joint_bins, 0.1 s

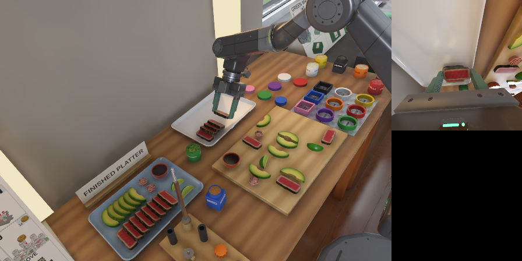R joints 3 63 48 29 72 79, 728 10 57, 1 46 -89, -100 3 0, 64. Torso joints 465. Base. Camera 245 641 693, 53 -52 -67, -77 -63 -12

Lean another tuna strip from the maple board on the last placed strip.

128 129 127 128 128 129 144 128 128 128 128
